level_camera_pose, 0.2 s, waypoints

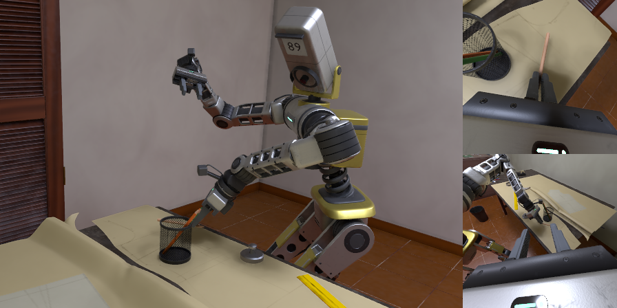R -117 196 1520, 17 38 -91, -93 -24 -28, 42. L -68 504 1186, -61 79 10, 16 -1 99, 7. Camera 562, 2 25 97, 100 -7 0
R471549630517538409407476472042 L483626547439579510516499599007

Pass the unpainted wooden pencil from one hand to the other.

R468552624514539409403489480042 L476618547435575514518498598006
